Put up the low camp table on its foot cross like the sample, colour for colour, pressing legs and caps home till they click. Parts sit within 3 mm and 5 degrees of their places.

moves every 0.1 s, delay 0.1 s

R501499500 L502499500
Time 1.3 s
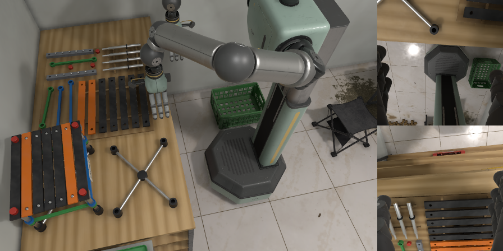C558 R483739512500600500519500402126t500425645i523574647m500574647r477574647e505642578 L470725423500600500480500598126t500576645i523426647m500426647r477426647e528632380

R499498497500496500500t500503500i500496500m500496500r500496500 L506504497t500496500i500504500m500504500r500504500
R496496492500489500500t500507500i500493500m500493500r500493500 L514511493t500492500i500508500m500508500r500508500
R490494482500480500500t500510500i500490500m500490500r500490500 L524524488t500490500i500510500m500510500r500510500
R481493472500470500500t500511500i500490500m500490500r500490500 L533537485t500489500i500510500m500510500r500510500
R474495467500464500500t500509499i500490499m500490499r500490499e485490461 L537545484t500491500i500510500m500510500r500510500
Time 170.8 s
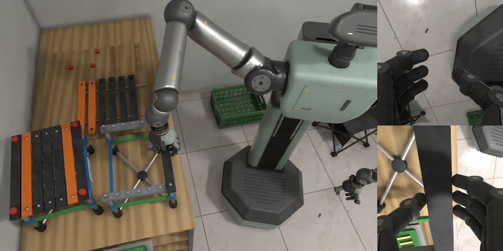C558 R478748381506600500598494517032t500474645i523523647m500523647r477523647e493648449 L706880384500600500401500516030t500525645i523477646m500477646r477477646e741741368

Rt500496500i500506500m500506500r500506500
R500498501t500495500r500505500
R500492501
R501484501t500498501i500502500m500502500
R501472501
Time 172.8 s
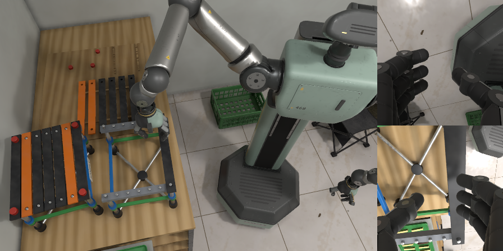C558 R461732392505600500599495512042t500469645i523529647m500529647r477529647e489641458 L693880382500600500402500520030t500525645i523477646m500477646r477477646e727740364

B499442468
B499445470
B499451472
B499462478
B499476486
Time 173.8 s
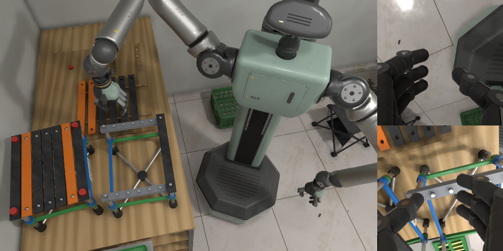C558 R428732417506600499600494501042t500469645i523529647m500529647r477529647e463641480 L658880381500600500405500531030t500525645i523477646m500477646r477477646e689740359

hold
hold
hold
hold
R493501508
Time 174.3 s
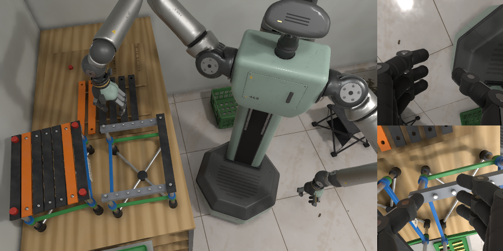C558 R427732418506600499600494501042t500469645i523529647m500529647r477529647e463641480 L657880381500600500405500531030t500525645i523477646m500477646r477477646e689740359

R482506516
R469514526
R461521532
R457526535500499500500
R458528535500498501500
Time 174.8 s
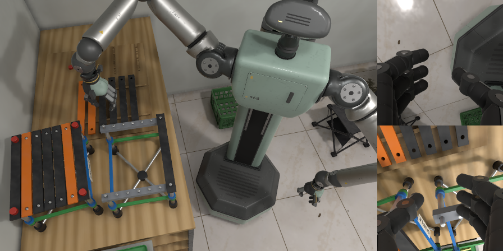C558 R410741431507600499600493501042t500469645i523529647m500529647r477529647e460645480 L657879381500600500405500531030t500525645i523477646m500477646r477477646e689740359

R460529534500497501500
R462530533500496501500
R461532533500496502500
R461532532500496502500
R462533532500495501500
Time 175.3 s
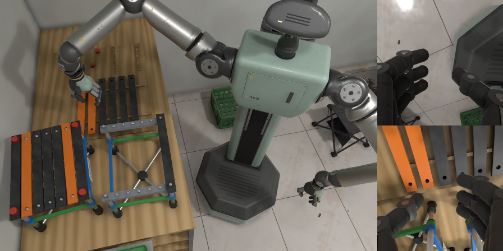C558 R388759449506600499600495508042t500469645i523529647m500529647r477529647e450656476 L657879381500600500405500531030t500525645i523477646m500477646r477477646e689740359

R463533531500495501500
R464536531500495502500
R466537529500496502500
R472534523500497501500
R481527515500498501500
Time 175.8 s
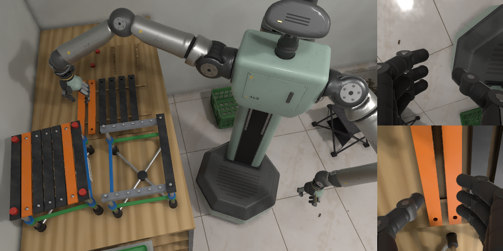C558 R369779465505600499599495516042t500469645i523529647m500529647r477529647e440676468 L657879381500600500405500531030t500525645i523477646m500477646r477477646e689740359

R490520509
R496512504
R500505501
hold
hold
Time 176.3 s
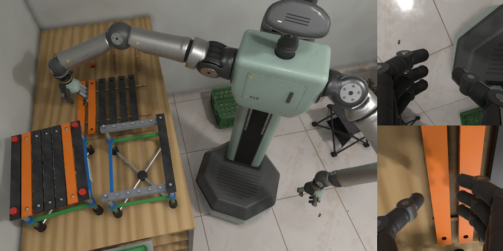C558 R366785468504600499599496516042t500469645i523529647m500529647r477529647e438683466 L657879381500600500405500531030t500525645i523477646m500477646r477477646e689740359

R501499501
hold
R501500501t500503500i500498500m500498500r500498500
R501510501501500500500t500504499
R501521501t500510498i500494499m500495499r500495499
R501523502t500502500i500499500m500499500r500499500
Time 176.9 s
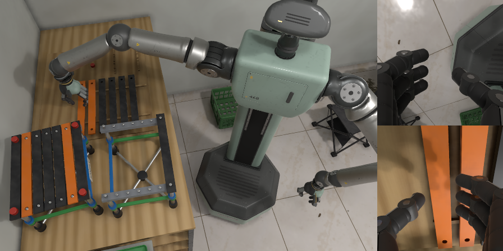C558 R366790468504600500599496516037t500473645i523527647m500527647r477527647e437686464 L657880381500600500405500531030t500525645i523477646m500477646r477477646e689741359

R500518501t500499500i500499500m500499500r500499500
R500512500
R500507500500499501500
R499503500t500499500
R499501500
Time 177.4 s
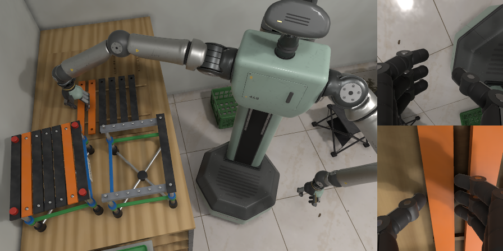C558 R365797468504600500599496517036t500472645i523526647m500526647r477526647e437690463 L657879381500600500405500531030t500525645i523477646m500477646r477477646e689740359

hold
hold
R501499501
hold
hold
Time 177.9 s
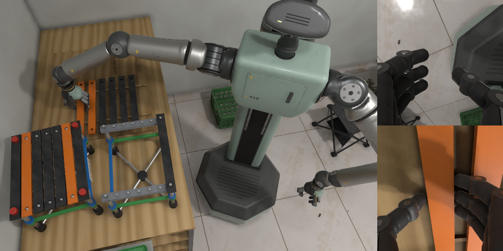C558 R365797469504600500599496517036t500472645i523526647m500526647r477526647e437691463 L657879381500600500405500531030t500525645i523477646m500477646r477477646e689741359

hold
hold
hold
R501498501
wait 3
Rt500503500i500496500m500496500r500497500
R502499501t500505500i500495500m500495500r500495500
Ri500495500m500495500r500495500
Rt500501500i500499500m500499500r500499500
Rt500514496i500493498m500493498r500494498
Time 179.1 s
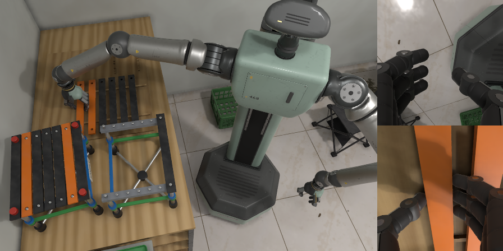C558 R365797469504600500599496517031t500474645i523523647m500523647r477523647e437691463 L657879381500600500405500531030t500525645i523477646m500477646r477477646e689740359

Rt500527488i500486495m500486495r500487495
Rt500533484i500482494m500483494r500483494
Rt500530485i500484494
R501497500t500529487i500483495
R501487500
R501473501t500528488
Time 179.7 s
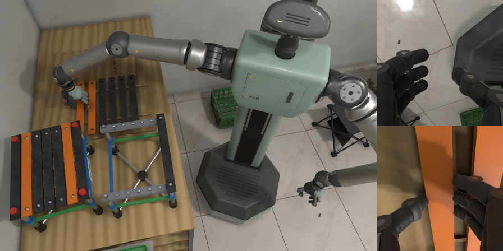C558 R365795469504600500599496517028t500477644i523522647m500522646r477522646e437690463 L657879381500600500405500531030t500525645i523477646m500477646r477477646e689741359

R502459501i500483494e503482504
R504451501
R507445501
R513439503500500499500
R521438503500500497500
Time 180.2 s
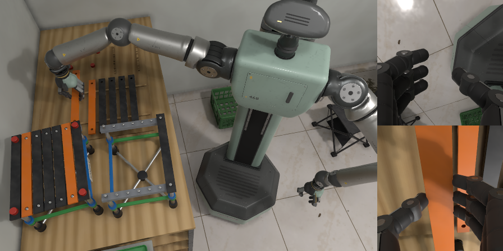C558 R367770468504600500598496517028t500477644i523522647m500522646r477522646e440674467 L657879381500600500405500531030t500525645i523477646m500477646r477477646e689740359

R529441502501500496500t500527488r500484495
R537446498501500496500
R545453492501500495500
R551461485501500494500
R554469478501500494500
